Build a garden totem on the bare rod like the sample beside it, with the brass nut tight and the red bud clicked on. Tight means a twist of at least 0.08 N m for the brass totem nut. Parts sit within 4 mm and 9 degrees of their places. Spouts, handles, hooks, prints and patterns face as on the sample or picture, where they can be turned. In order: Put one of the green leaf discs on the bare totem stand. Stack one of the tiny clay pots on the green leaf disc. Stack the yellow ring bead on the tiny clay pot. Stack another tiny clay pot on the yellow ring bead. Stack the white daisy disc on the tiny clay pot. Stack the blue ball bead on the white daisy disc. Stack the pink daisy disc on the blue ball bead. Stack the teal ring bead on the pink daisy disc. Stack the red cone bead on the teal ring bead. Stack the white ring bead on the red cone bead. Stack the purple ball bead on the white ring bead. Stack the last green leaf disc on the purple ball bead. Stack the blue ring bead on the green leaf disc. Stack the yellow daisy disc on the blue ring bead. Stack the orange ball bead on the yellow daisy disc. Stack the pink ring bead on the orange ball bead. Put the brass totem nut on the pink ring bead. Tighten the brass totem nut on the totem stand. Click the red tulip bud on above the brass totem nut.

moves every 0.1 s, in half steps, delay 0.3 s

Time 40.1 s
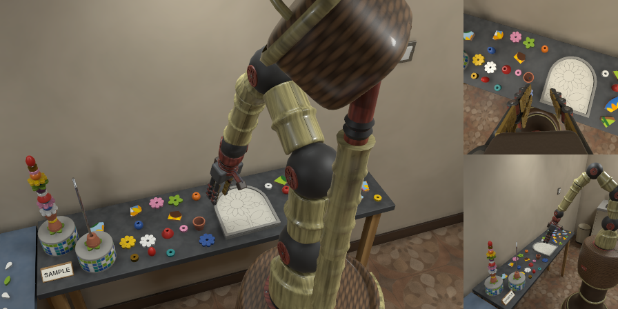C540 R489780529481595523580501560043e522626463

R537504503
hold
hold
hold
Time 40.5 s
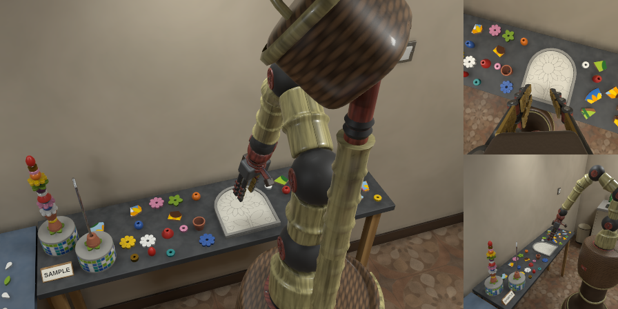C540 R507783534482596523581501558043e530628464

hold
R505498497
R504498495
hold
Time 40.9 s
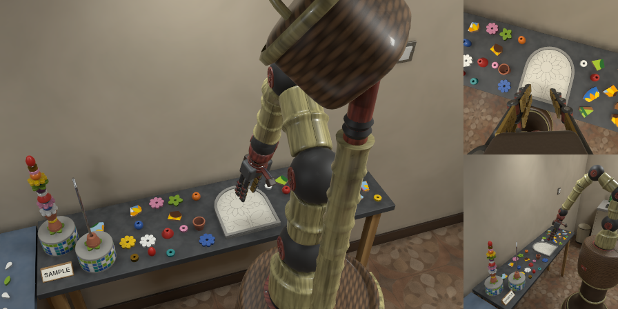C540 R507783534483596523581500558043e529628464

hold
hold
R546502508498502499500e518504516
R592508519498504499500e537510524
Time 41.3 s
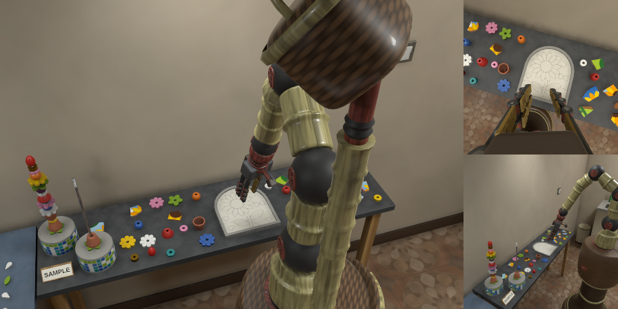C540 R508783534483596523581500558043e529628464

R614514525498504499500
R614516525498504499500
R611514525500504497500
R608516523500506497500
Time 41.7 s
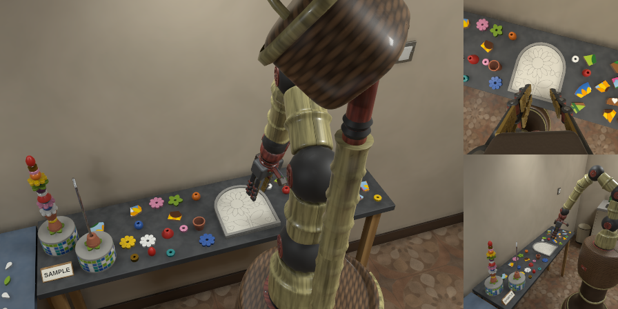C540 R520785536484596522582501557043e533629466

R608518523
R611520522500504497500
R612520524500504497500
R612520524500504497500
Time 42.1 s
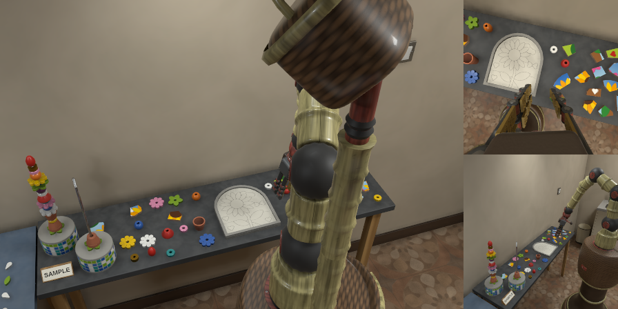C540 R546789543485596522584501554043e547635472

R609520524500504497500
R608520523500504497500
R608522523500504497500
R608522523500504497500
